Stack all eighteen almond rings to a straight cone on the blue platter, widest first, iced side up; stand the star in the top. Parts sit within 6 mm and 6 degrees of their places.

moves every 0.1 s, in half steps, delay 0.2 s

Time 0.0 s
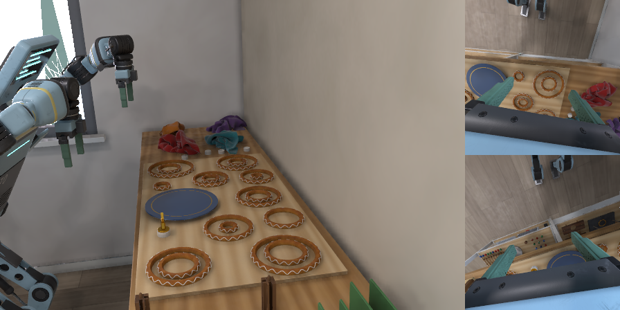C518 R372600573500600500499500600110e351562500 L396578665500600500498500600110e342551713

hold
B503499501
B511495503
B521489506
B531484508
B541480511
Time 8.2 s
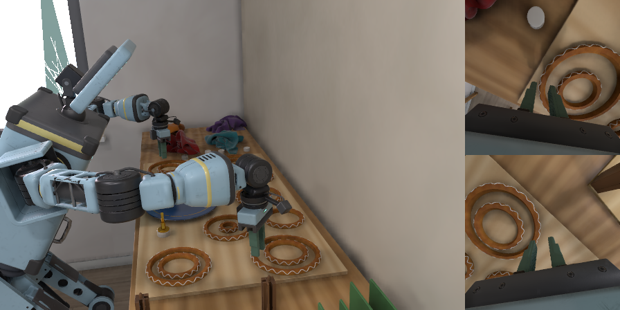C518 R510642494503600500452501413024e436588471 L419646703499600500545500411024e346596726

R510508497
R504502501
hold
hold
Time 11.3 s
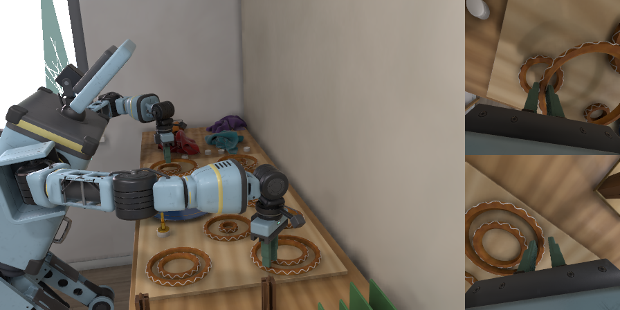C518 R515646493500600500446500416024e439590475 L428643677500600501531501405015e370589723

L534494404498514500500
L534496404498516500500e590476451
L532498404500516500500
L534500404500516498500
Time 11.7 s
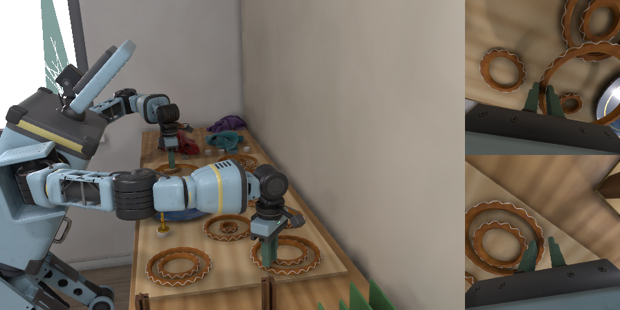C518 R515646493500600500446500416024e439590475 L436642656500600500521500402015e390584715

L534502404498516498500
L532506406498516500500
L532508406498516500500e569498427
L528510419498512500500e557496432
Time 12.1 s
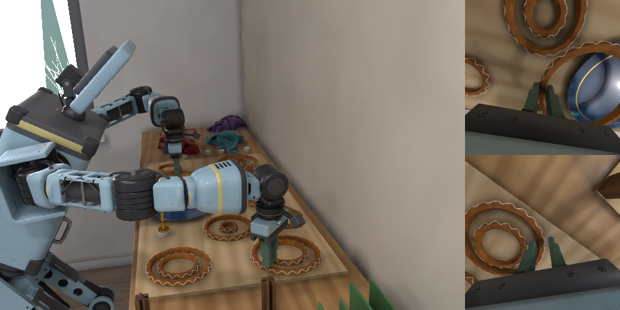C518 R515646493500600500446500416024e439590475 L443642635500600501508501400015e408582700

L522510434498510500500
L515510456498508498500
L510506471
L506502487500502500500
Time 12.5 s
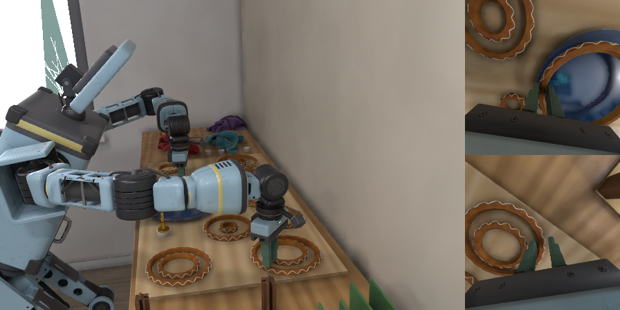C518 R515646493500600500446500416024e439590475 L448645618500600500499500400015e418582688

hold
L500500500
hold
hold
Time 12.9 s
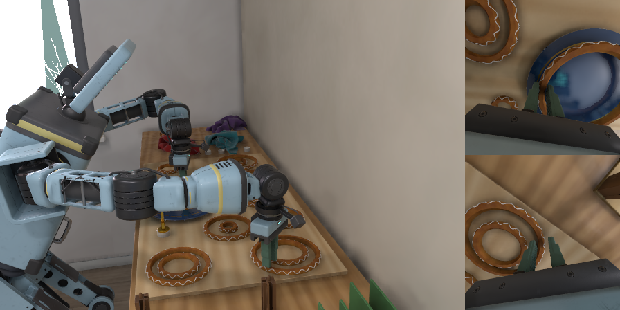C518 R515646493500600500446500416024e439590475 L449645616500600501498501400015e419583686

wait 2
R504514503498502500500 L496508499
R505526505 L492516499
R504530503 L494520499
R502522500500500500496 L498516500
R500514500 L500508500
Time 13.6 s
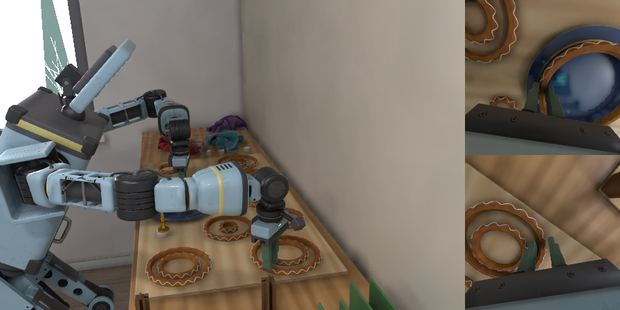C518 R515649493500600499445499416024e440592476 L448648616500600501498501400015e420584686

R500506500 L500502500
R500502500
R500500500500500500496 L500502500500500500510
L500500500500500500509
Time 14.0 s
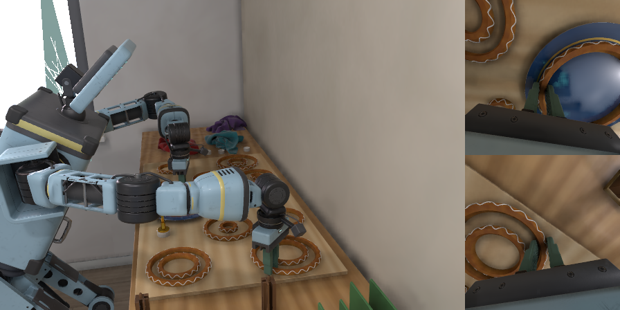C518 R516652493500600499445499416020e440593476 L448649616500600500498500400015e420585686

R500500500500500500496 L500500500
hold
R500500500500500500496
hold
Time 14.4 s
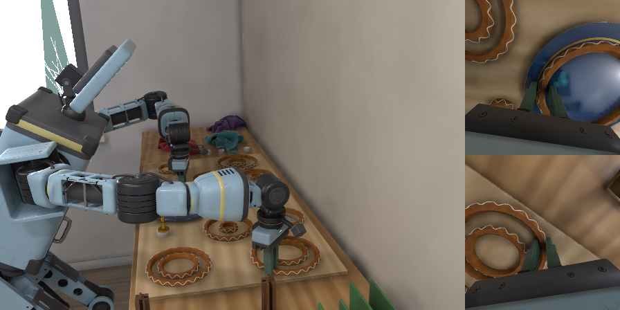C518 R516652493500600499445499416014e440593476 L448649616500600500498500400024e420585686

R500498500500500500496 L500498500
R500486500 L500488500
R497474504 L503476505
R485468522500494498500 L512478530500492500500
R467470544502488500500 L522486560500484500500
R450472565502484500505 L530490583500478500500
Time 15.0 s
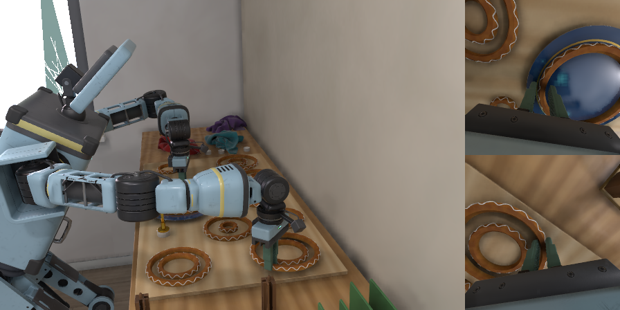C518 R514648495500600499447499415014e439591475 L449646618500600500500500400024e418583688

R438478580502480500500 L535492594500474500500e460498549
R431482587500478500500 L538494601500472500500e459496546
R431484587500478500500e491484493 L538492599500472500500
R433486587502478500500e496480499 L538492599500474500500
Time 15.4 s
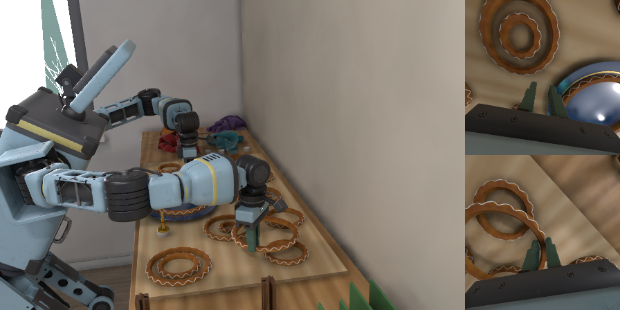C518 R501643511501600499459500409014e435588470 L457644638500600500519500402024e410583699

R432486589502478502500 L538494601500474500500
R430490589502476502500 L538498601502474500500
R432490589502476500500 L538496599502472498500
R432494589502478500500 L536500598500472498500
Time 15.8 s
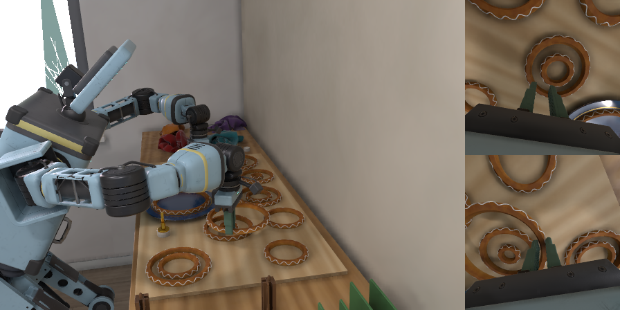C518 R486640530500600499476499403014e436584471 L465642659500600500538500407024e403584705

R432494589502478502500 L538500599500474500500
R430496589502478502500e520486539 L540500599502474500500
R431500587500478500500 L538502599502474498500
R433504587500478500500 L538506599500472498500
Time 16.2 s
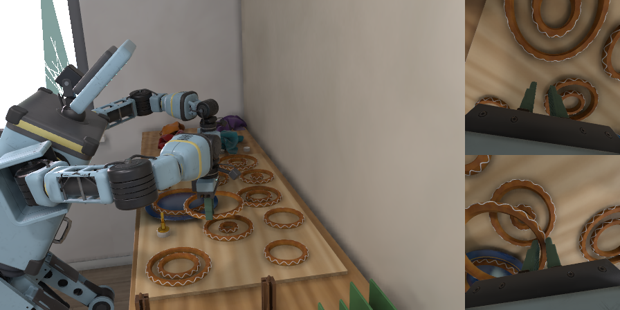C518 R471639548500600500492500400014e439582478 L473642681500600500556500417024e401586708

R435506585502478500500 L536508596500474500500
R443510574502480500500 L532512584502478500500
R453510560502484500500 L527512565502482498500
R466508541502488502500 L520512545502486498500
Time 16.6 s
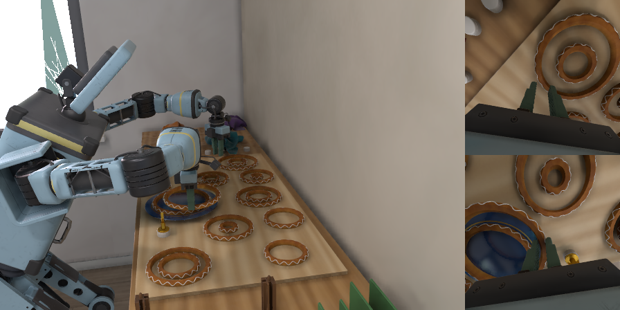C518 R459640564501600499507499400014e444581487 L480644699500600499569500428024e403588707

R478506525 L512508528502492498500
R490504513500498500500 L506506513
L502502502500498500500
hold
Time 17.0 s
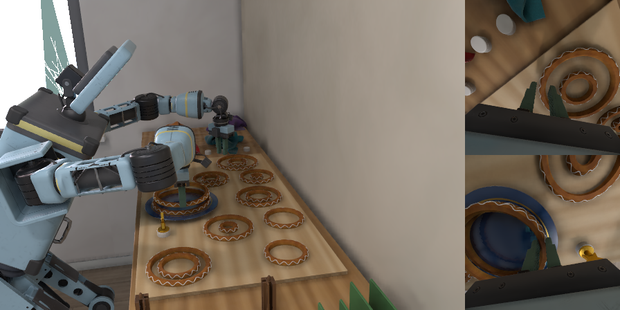C518 R452642572500600499514499401014e447582495 L484646708500600500575500434024e406590704

R500498500502500500500
hold
hold
hold
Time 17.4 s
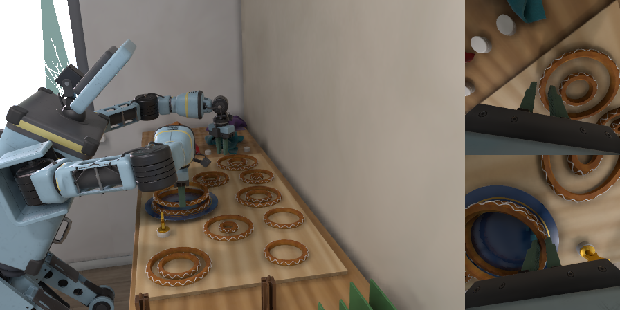C518 R452642573500600500514500401014e447582495 L484646708500600500576500435024e406590704

R500510502 L502514498
R498518502e501502504 L502528498e507506497
R498520502 L502532498
R500516502 L500524498500502500496
R500512500 L498516500
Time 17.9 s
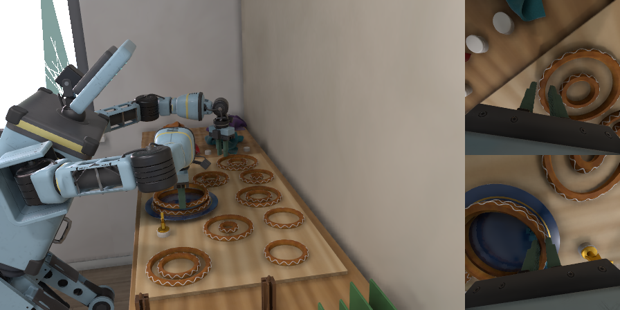C518 R452644573500600500514500401014e447582496 L484650708500600500576500435024e407591703

L500508500500500500500
hold
R500502500
R500504500500500500510 L500500500500500500496
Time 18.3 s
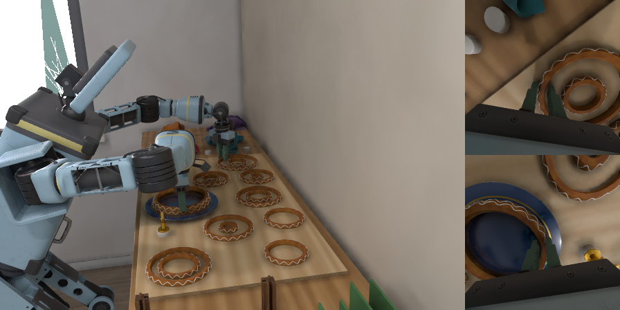C518 R452646573500600500514500401014e447583496 L484653708500600500575500434020e407592703

hold
R500502500 L500500500500500500496
hold
L500500500500500500496
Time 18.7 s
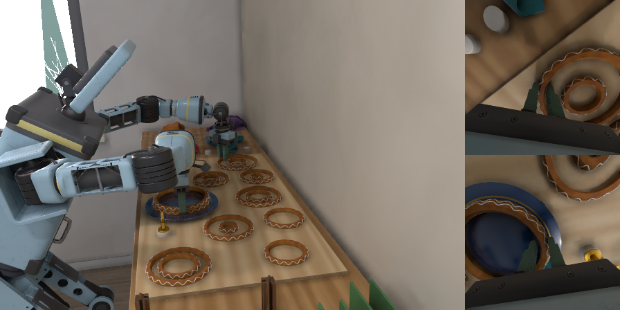C518 R452646573500600500514500401024e447584496 L484653707500600500575500434014e407593703

hold
R500498500 L500498500500500500496
R500488500 L500486500
R501474496 L499472496
R501458478500502500500 L491460476500506500500
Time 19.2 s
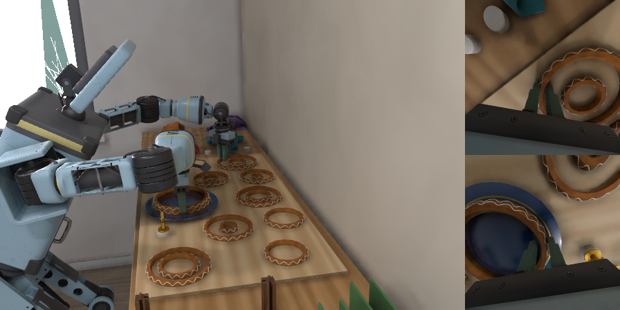C518 R452645573500600500514500401024e447583496 L484652708500600500575500434014e407592703

R501448454500506500500 L481456453500512500505
R500446429500508500500 L470458427500516500500
R498448415500510500500 L463464408500520500500
R498458405498510500500e452486412 L460472399498522500500
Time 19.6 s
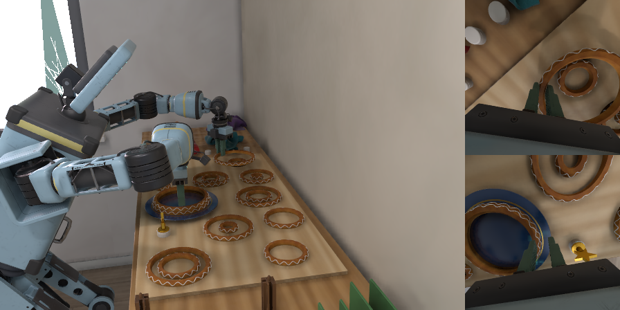C518 R452635564500600500510500401024e443579487 L480643698500600501570500429014e403588706

R499470399498510500500e446494413 L461476397498522500500
R499482397500510502500e442508415 L459482397498522502500e498482498
R501494397500510502500e437516418 L459486395498522502500e505482495
R499504395498510500500 L459490395498522502500e510488489
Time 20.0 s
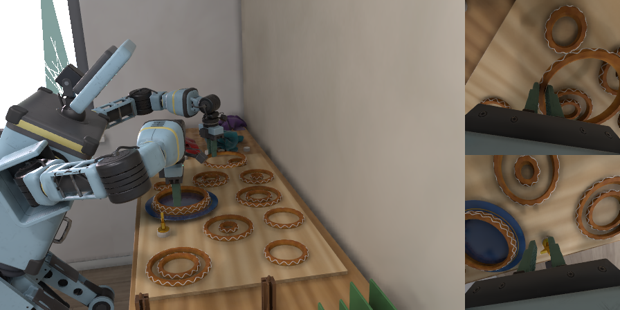C518 R452628543500600500503500400024e431578467 L471638676501600501557500418014e401584707

R499512395498510500500 L459490395498522500500e516490484
R499518395498510502500 L457492395498522500500e521488479
R499524399500510502500 L459496395500522502500e528490472
R499532399500510500500 L459500395500522502500e533492466
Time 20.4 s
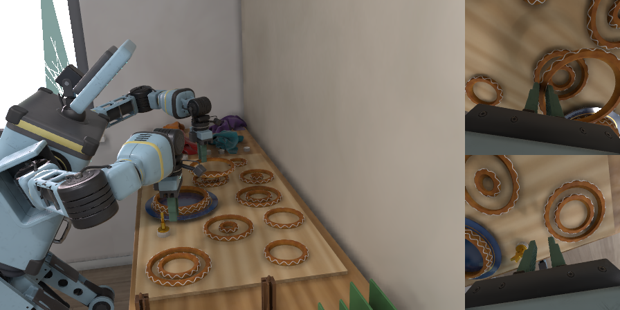C518 R452630520500600500495500400024e416584451 L462636654501600500543500410014e404581704

R498536401498510500500 L459502395498522500500e534490463
R498538403498512500500 L459504395498522500500e537490457
R498540407498510500500 L458508399500522502500e540492451
R500538419498508500500 L464510412500518500500
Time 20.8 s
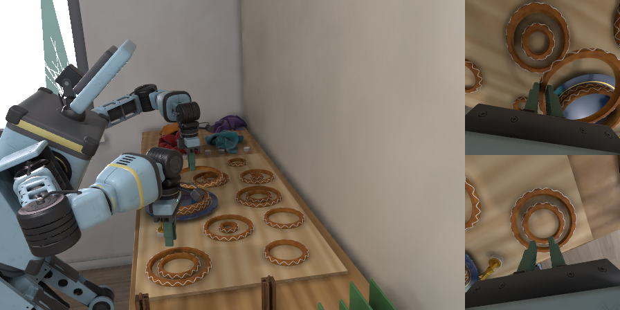C518 R452638498500600500487500401024e400592441 L453637631500600500527500404014e411579696

R499534435500508500500 L472512429498516500500
R500524456 L481510451498512500500
R500514472498502500500 L486506470
R500506486498502500500 L494504485
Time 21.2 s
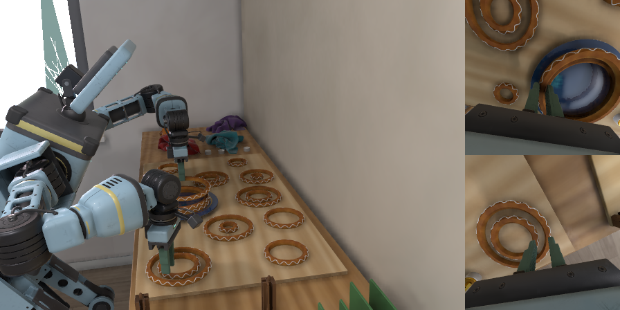C518 R452645484500600500482500402024e390596437 L447639615500600500516500401014e418579687

L499500496498502502500
hold
L500500502500500500500
hold
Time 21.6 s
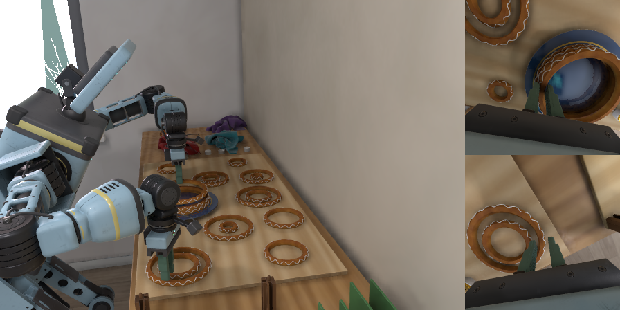C518 R452646482500600500481500402024e389596437 L446639613500600500514500401014e419579685

hold
hold
R502516502 L500506498496500497500
R506530503 L498514498492500497500
R504532503502500500500 L498516498492500499500
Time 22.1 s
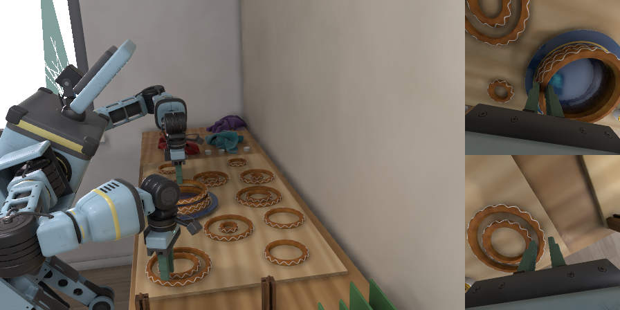C518 R452646482500600500481500402024e389596437 L446640613500600500514500401014e419579686

R502524502 L500514500
R498516500 L500508500
R498512500 L500504500
hold
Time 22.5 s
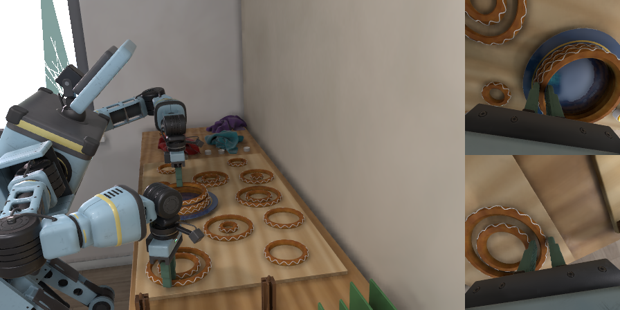C518 R452651483500600500481500402023e389597437 L446642613501600496515496401014e418581687

hold
R500498500500500500496 L500500500500500500510
hold
R500500500500500500496
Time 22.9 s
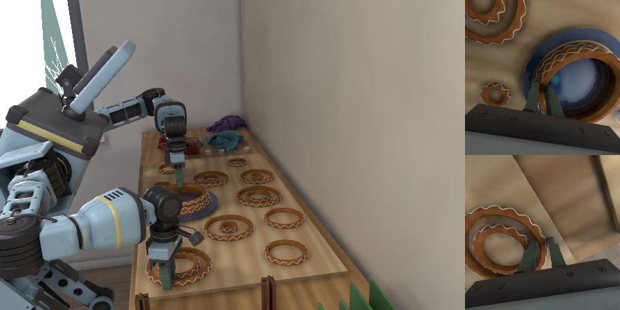C518 R452653483500600501481500402024e389597437 L446643613501600496514496401014e418582688

hold
R500500500500500500496
hold
R500498500500500500496 L500498500
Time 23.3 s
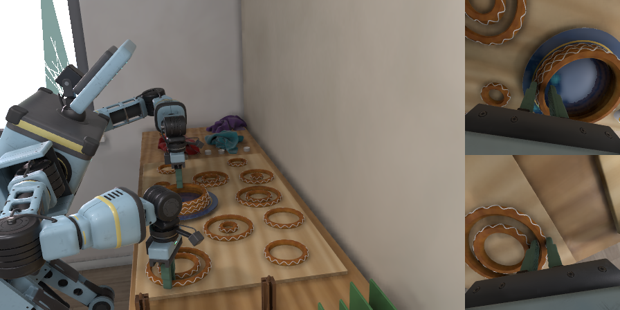C518 R452653483500600501481500402016e389597437 L446643613501600496514496401024e418582687

R500488500 L500488500
R502474502500500500505 L504478499500498500500
R501454510500496500500 L526472502502490498500
R503438523500492500500 L552472504502482498500
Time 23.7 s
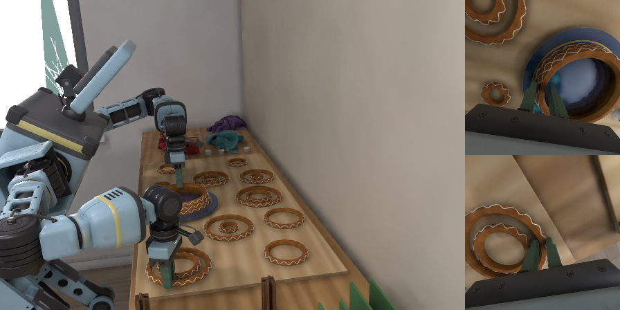C518 R452652483500600500481500402016e389597437 L446642613501600496514496401024e418581687

R504428541500490500500 L576478505502474498500
R503426559500488500500 L592484507505470497500e517488464
R503434575500486500500 L596494508505468497500e520492459
R504444585502484500500 L598502508505468497500
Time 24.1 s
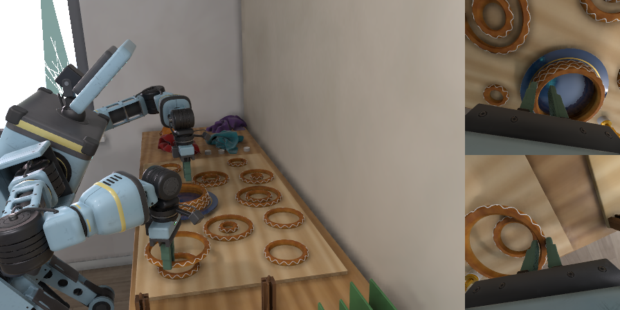C518 R453637489500600500487500401016e396593439 L458636614502600498529497404024e421578682

R504456594502486500500e567460536 L598514508505468497500
R504466598500486500500e570454545 L598520508505468497500
R504476600500486500500 L596524508505468495500
R503486602502486500500 L590528507503468494500
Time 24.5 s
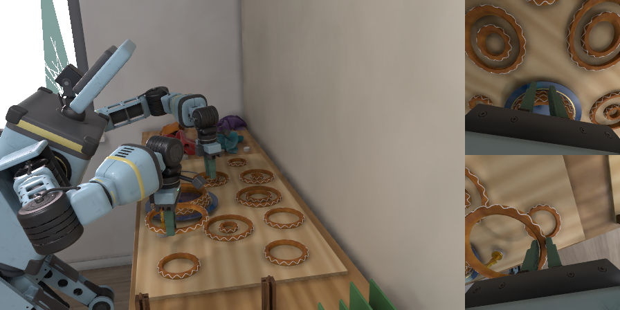C518 R453626508500600500498500400016e410585447 L479637615504600502551500414024e427580670

R505492602502486500500 L578530505503472494500
R505500602502484500500 L562530505505478497500
R503506604502484500500e564478574 L542524504503484496500
R503512604502486500500e559480577 L526518502500490498500
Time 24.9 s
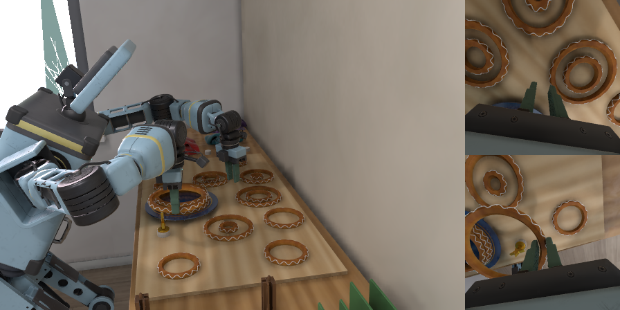C518 R454623530500600499509499400016e426579461 L497643617505600505568500427024e431586656

R503516602502486500500e555488579 L512510502500494498500
R504522600502486498500e551494582
R504530598502486498500
R502534593500486500500
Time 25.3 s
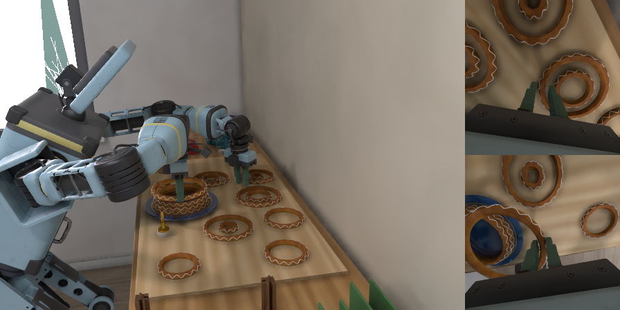C518 R454626552499600500520500402016e438576479 L502646617506600506573500432024e432588652

R502532579500488500500
R503530565502490500500
R502524545502492500500
R500516526
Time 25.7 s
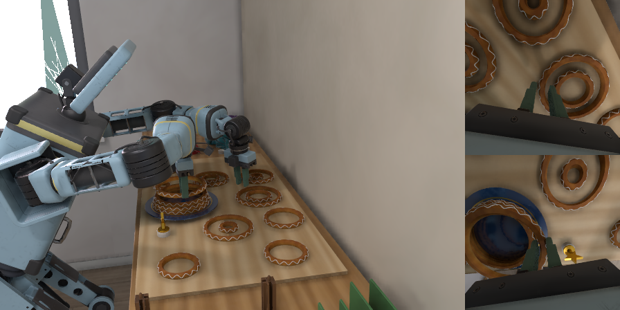C518 R455633571500600499529500404016e446578495 L502646617506600506573500432024e432588653

R500506512502498498500
hold
hold
hold
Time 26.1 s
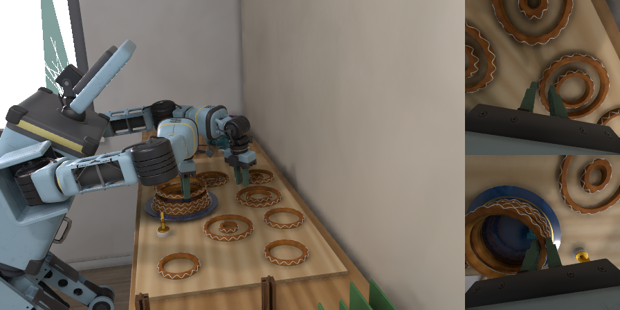C518 R455636576500600500532500405016e447579499 L502646617506600506573500432024e432588653

R500500500
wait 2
R498508498 L502514500
R496518497 L502528498
R496520497 L500532498502500502500
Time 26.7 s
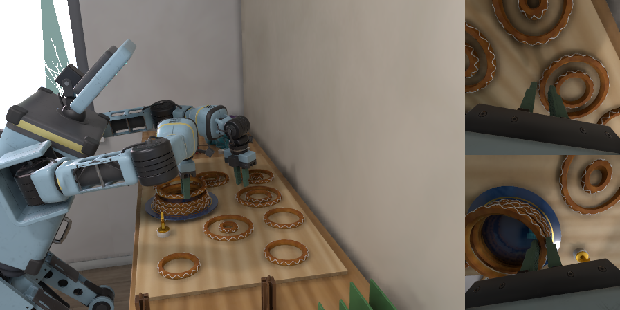C518 R455636576500600501532500405016e447579498 L502646617506600506573500432024e432588653

R498516500 L500526500502500502497
R498510500 L500518500500500500500
L500508500
R500502500
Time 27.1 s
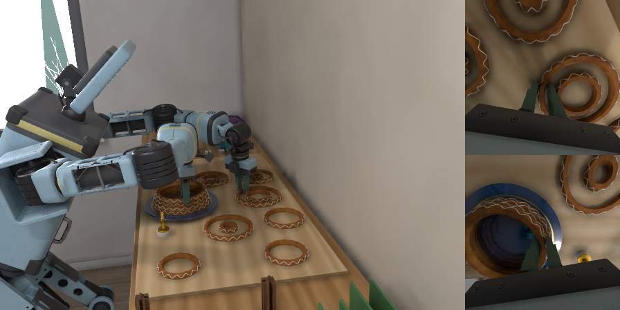C518 R454640576500600500532500405016e447581498 L502652617505600507573501432021e432592651

hold
R500502500500500500510 L500500500500500500496
R500502500500500500508
L500500500500500500496
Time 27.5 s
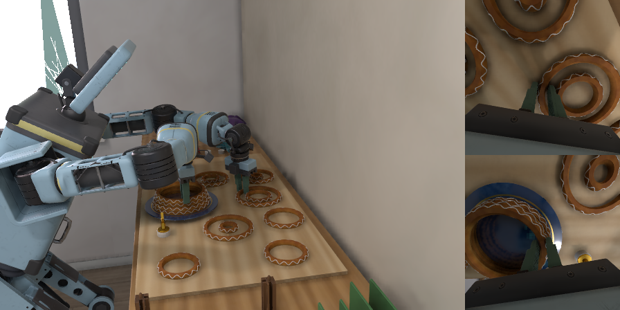C518 R454640575500600500532500405024e447581498 L502653617506600507573500432017e432592652

hold
R500498500 L500498500500500500496
R500488500 L500486500
R505478497 L498472500500502500505
R519478481 L490452499500508500500
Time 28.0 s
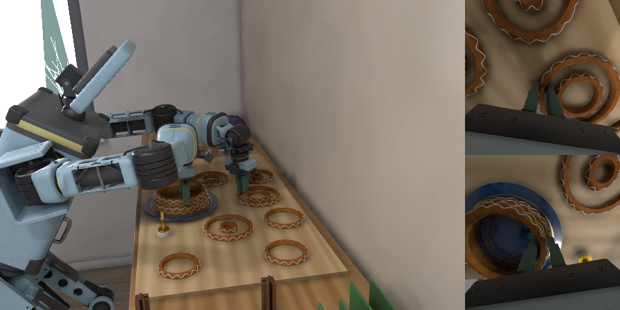C518 R454640576500600500532500405024e447581498 L502652617505600507573501432016e432591652

R536486459498502502500e490494470 L476436498500514500500
R553494443e486500456 L452428495500522500500
R563500432500502500500e483504449 L430430492500530500500
R563504428500504500500 L412444491500532502500
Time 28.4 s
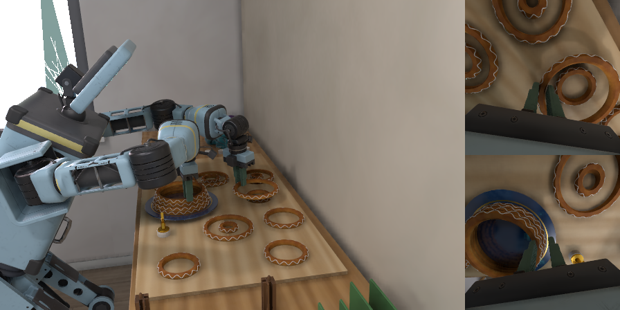C518 R460636570500600500531500405024e445580492 L498641617507600507568500427016e430583658

R565506429 L400454489498534502500
R563514430498502500500 L395474489498534502500
R563518430498504500500 L392484490500532502500e469476556
R563522430 L393496488500532502500e473482547
